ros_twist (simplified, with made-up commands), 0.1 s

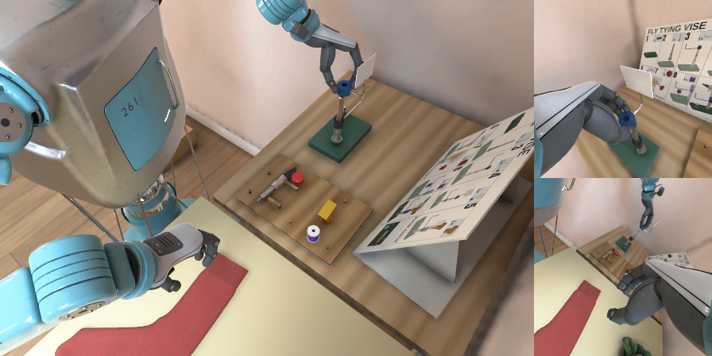R 387 -299 977, 0 0 -100, 38 93 0, 41, tips 15 19 124, 24 74 126, 6 75 125. L 528 185 979, 26 -31 -91, -77 -64 0, 24, tips 15 -29 124, 25 -66 125, 7 -68 124. Base. Camera 607 -470 1507, -24 56 -79, 95 31 -7

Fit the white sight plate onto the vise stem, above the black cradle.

right_twist: {linear: {x: 0.000, y: 0.000, z: 0.000}, angular: {x: 0.00, y: 0.00, z: 0.00}}
right_gripper: {position: 0.041}
right_thumb: {thumb_x: 0.000, thumb_y: 0.000, thumb_z: 0.000}
right_index: {index_x: 0.000, index_y: 0.000, index_z: 0.000}
right_middle: {middle_x: 0.000, middle_y: 0.000, middle_z: 0.000}
left_twist: {linear: {x: -0.008, y: -0.012, z: -0.015}, angular: {x: 0.05, y: 0.01, z: 0.19}}
left_gripper: {position: 0.009}
left_thumb: {thumb_x: 0.000, thumb_y: 0.000, thumb_z: 0.000}
left_index: {index_x: 0.000, index_y: 0.000, index_z: 0.000}
left_middle: {middle_x: 0.000, middle_y: 0.000, middle_z: 0.000}
cmd_vel: {linear: {x: 0.000, y: 0.000}, angular: {z: 0.00}}
